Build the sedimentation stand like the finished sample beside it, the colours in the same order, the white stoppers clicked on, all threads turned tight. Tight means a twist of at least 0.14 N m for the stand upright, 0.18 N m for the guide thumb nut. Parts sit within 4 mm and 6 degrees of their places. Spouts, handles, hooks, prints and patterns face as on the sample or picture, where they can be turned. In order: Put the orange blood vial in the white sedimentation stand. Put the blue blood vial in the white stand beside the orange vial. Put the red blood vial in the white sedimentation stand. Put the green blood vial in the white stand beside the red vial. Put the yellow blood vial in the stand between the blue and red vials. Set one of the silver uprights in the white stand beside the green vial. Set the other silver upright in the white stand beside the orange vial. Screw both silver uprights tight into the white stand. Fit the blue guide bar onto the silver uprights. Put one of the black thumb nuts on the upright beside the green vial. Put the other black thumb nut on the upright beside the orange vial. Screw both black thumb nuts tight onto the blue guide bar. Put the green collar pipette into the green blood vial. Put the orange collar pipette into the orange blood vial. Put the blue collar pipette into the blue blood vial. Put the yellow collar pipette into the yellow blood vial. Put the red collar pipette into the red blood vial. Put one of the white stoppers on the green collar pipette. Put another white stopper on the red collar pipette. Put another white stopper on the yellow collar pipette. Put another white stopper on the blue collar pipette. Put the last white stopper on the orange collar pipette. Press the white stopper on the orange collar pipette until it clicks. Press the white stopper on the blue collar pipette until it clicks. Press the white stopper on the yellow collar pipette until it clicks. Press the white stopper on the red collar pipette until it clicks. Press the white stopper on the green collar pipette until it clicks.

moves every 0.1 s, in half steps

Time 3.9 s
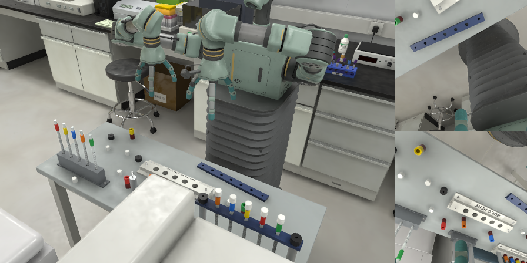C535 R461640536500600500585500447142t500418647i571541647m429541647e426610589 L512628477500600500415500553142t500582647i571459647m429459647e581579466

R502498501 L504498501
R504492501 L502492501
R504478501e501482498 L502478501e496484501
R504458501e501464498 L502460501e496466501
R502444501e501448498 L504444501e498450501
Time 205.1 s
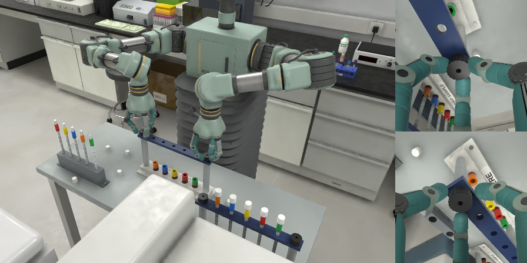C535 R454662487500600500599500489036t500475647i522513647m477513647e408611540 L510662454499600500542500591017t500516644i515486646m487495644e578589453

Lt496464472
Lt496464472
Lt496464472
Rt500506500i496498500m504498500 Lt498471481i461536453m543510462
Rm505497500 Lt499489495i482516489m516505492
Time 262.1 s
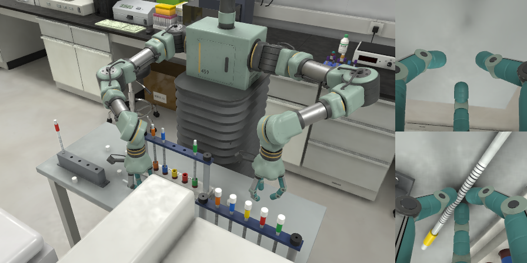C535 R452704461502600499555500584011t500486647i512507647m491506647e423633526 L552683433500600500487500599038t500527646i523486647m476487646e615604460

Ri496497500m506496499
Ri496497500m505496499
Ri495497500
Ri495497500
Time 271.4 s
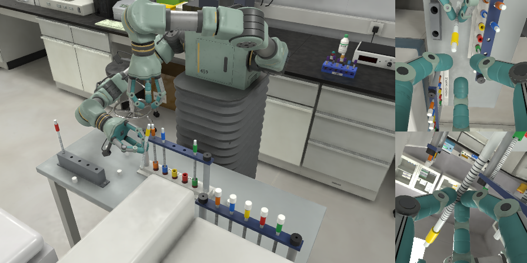C535 R458660462583519448553498585004t500486647i506504646m494505647e409663561 L464617459500600499496501600023t500520647i517491646m483490647e534567473

R518458505473500458500
R520460505478500467500
R518464503485500477500 L502498501
R514474504
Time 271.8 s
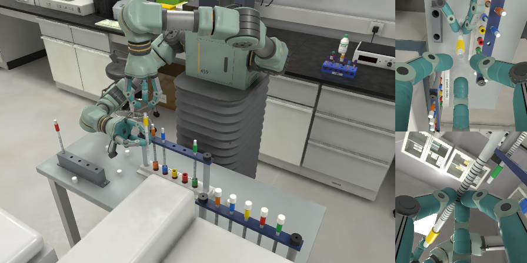C535 R460653462585498447553498585004t500486647i506504646m494505647e414671562 L462617460500600499496500600023t500520647i517491646m483490647e531568475

R509486504496500493500
R505494503
hold
hold
hold
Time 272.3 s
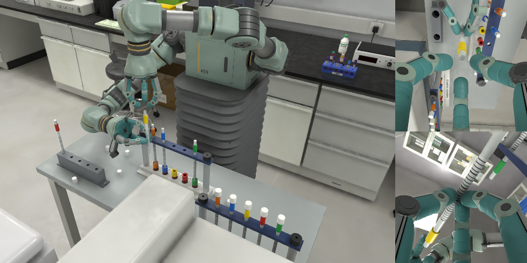C535 R461652462585496447553498585004t500486647i506504646m494505647e415672562 L462617460500600499496501600023t500520647i517491646m483490647e531568475

hold
R504496501 L506498500
R506496500 L508498500
hold
R506496498501500502500
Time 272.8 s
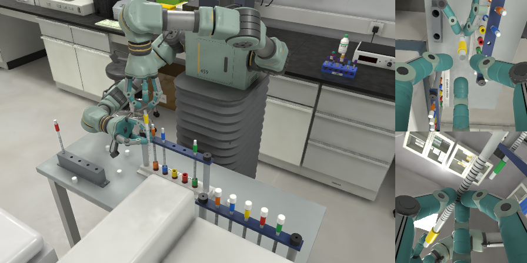C535 R461652462585496447553498585004t500486647i506504646m494505647e415672562 L463618460500600499496501600023t500520647i517491646m483490647e532568475

L507498502
hold
R502498501
hold
L502502501
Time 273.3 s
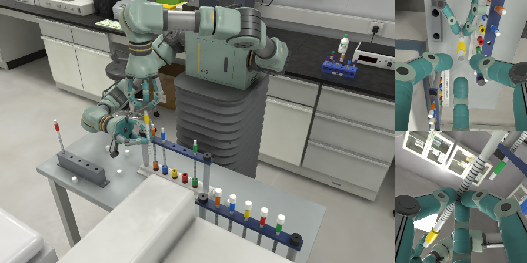C535 R461652462585497447553498585004t500486647i506504646m494505647e415672562 L463618460499600499496501600023t500520647i517491646m483490647e532568474

L503514503
L503530503
L503548503
L504558501
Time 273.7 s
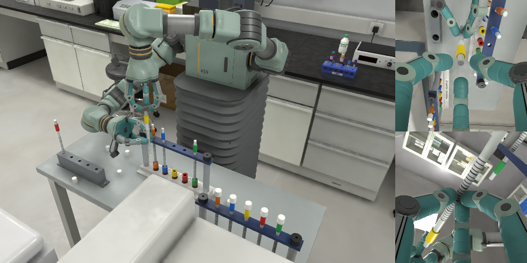C535 R461652462585497447553498585004t500486647i506504646m494505647e415672562 L463621460500600499496501600023t500520647i517491646m483490647e533569473

L504556501
L504542501
L503524503
hold
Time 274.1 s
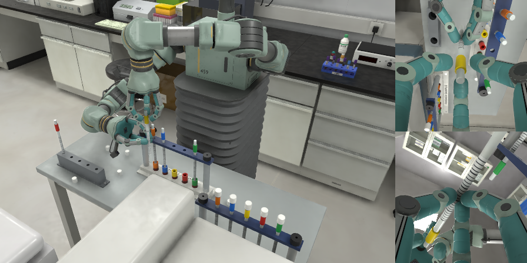C535 R461652462585497447553498585004t500486647i506504646m494505647e415672562 L463629460500600499496501600023t500520647i517491646m483490647e533573470

hold
hold
Lt500498500i499500500m501501500
Lt500495500i496502500m504503500
hold
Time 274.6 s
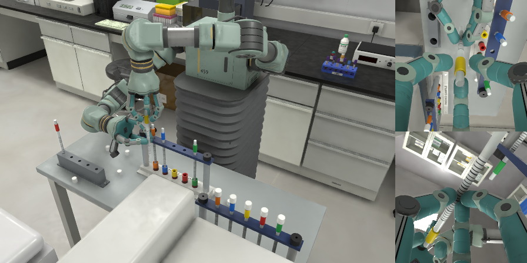C535 R461652462585497447553498585004t500486647i506504646m494505647e415672562 L463630460500600499496501600021t500518647i516491646m484491647e533574470

Lt500495500i496502500m504502500
Lt500495500i496502500m505502500
Lt500495500i496502500m504502500
Lt500495500i496502500m504503500
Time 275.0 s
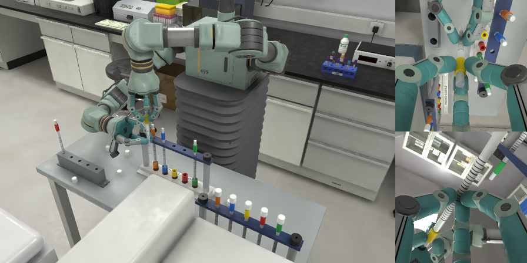C535 R461652462585497447553498585004t500486647i506504646m494505647e415672562 L463630460500600499496501600011t500512647i512493647m488493647e533574470

Lt500498498i497502498m503502498
Lt500495497i493504496m507504496
Lt500492495i489507493m511506493
hold
hold
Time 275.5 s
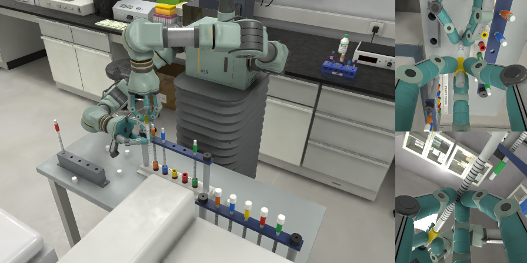C535 R461652462585497447553498585004t500486647i506504646m494505647e415672562 L463630460500600499496501600008t500511646i511494646m490494646e533574470

Rt500506497m506495496 Lm510506494
Rt500503498i499499498m501498498
Rt500497499i507503499m493503499
Rt500495500i511505500m489505500
Rt500494500i510505501m489505501
Rt500496500m493504501
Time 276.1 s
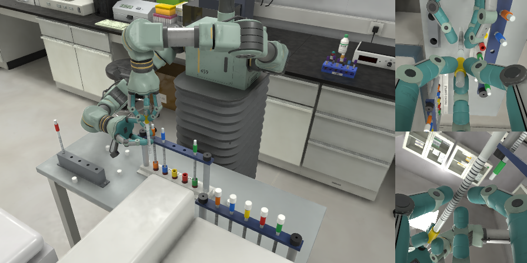C535 R461652462585497447553498585021t500480647i516509646m484509647e415672562 L463630460500600499496501600008t500511646i511494646m490494646e533574470

hold
hold
R501496504
R492494509
R478492517
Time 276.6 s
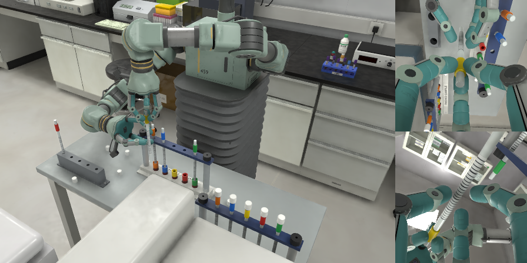C535 R461652463585497447553498585024t500480646i517510646m483510647e415672562 L463630460500600499496501600008t500511646i511494646m490494646e533574470

R458488529
R442486538501500502500 L504496501
R434484538504500507500 L504490501
R433484534509500516500 L507480504500502500500
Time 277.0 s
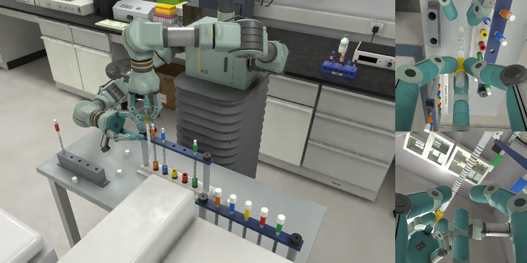C535 R452651468585499447553498585024t500480646i517510646m483510647e411670566 L463629460500600499496501600008t500511646i511494646m490494646e534573470

R432482530516500527500 L517464510
R429482529521500536500 L532446518500504500500
R427480530525500543500 L555428530500506500500
R425480530527500544500 L572418539500508500500
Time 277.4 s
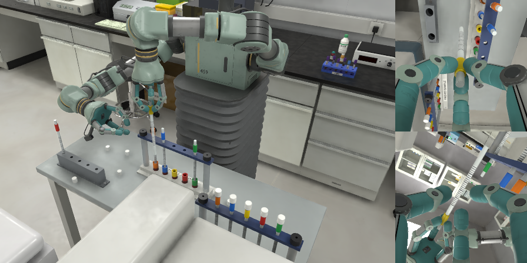C535 R440649472583520448553499585024t500480646i517510646m483510647e402658570 L467621463499600499498501600008t500511646i511494646m490494646e537569471

R427480530527500544500 L582422547500510500500
R425482528527500544500 L580436545
R427484528527500544500 L568460539500506500500
R425484528527500544500 L552480527
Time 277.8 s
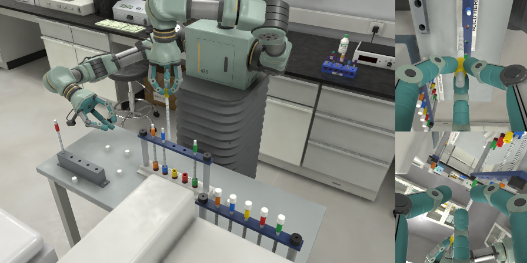C535 R428647476575546453554499584024t500480646i517510647m483510647e396642571 L479612469499600499502501600008t500511646i511494646m490494646e549561471

R425486528527500544500 L532494516502502499500
R425484528527500544500 L517498510
R427486528527500544500
R429486527527500544500 L505498503
